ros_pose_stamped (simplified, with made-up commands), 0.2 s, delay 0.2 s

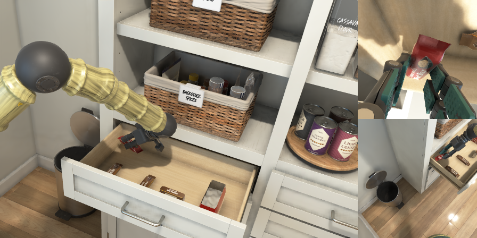R 656 -569 829, 27 66 -70, -93 37 -1, 33. Camera -309 -1060 1633, 80 26 -54, 37 -92 11
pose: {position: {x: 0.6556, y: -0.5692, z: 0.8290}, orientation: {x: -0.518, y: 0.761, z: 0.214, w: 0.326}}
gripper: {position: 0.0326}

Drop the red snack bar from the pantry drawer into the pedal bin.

pose: {position: {x: 0.6308, y: -0.5414, z: 0.8873}, orientation: {x: -0.518, y: 0.761, z: 0.216, w: 0.326}}
gripper: {position: 0.0271}
